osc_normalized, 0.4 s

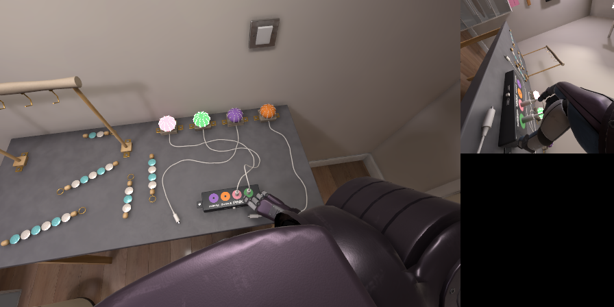R 240 -178 876, 64 2 -77, 54 71 46, 48, tips 13 -2 104, 13 81 104, 5 37 63, -8 34 56, -18 33 50. Base. Head -24 62. Camera 108 -29 1531, 44 -19 -88, -40 -91 0

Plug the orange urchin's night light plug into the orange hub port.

[-0.082, 0.028, 0.003, 0.260, 0.216, -0.291, -0.19, 0.000, 0.000, 0.000, 0.000, 0.000, 0.000, 0.000, 0.000, 0.000, 0.000, 0.000, 0.000, 0.000, 0.000, 0.000, 0.000, 0.000, 0.000, 0.000, 0.000]
